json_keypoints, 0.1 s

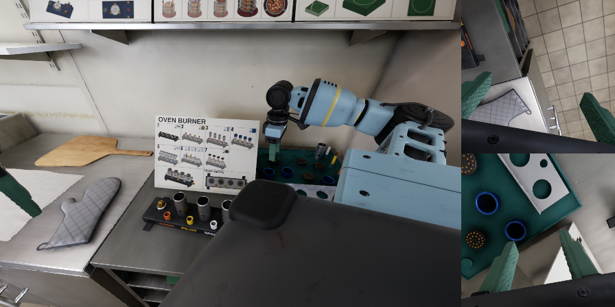R 271 -568 182, -8 0 -100, -14 99 1, 52. L 431 31 340, 0 0 -100, 0 100 0, 110. Base. Head -55 36. Camera 119 -72 538, 46 -66 -59, -82 -57 0
{"right": {"points": [280.0, -567.8, 301.3, 275.9, -604.1, 181.4, 266.0, -532.6, 181.8]}, "left": {"points": [431.0, 31.2, 460.0, 431.2, 96.1, 339.9, 431.3, -33.9, 340.0]}, "base": [0.0, 0.0, 0.000], "head": [-0.960, 0.629]}

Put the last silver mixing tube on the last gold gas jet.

{"right": {"points": [263.1, -622.0, 298.6, 263.6, -661.6, 179.7, 234.9, -595.3, 179.4]}, "left": {"points": [430.9, 31.2, 460.3, 431.1, 96.2, 340.3, 431.2, -33.8, 340.4]}, "base": [-0.1, 0.1, 0.000], "head": [-0.958, 0.629]}
